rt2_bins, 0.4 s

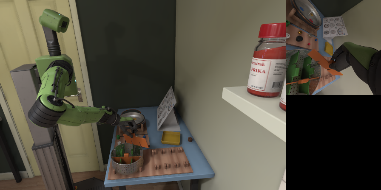R 389 -318 190, 35 -27 -90, 79 61 12, 7, tips 16 38 124, 21 60 124, 4 59 122, -10 40 66. Base. Camera 202 -1084 720, 30 89 -35, 94 -34 -5

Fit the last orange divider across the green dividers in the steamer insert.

0 121 145 128 123 152 178 255 128 128 128 128 128 128 128 128 128 128 128 128 128 128 128
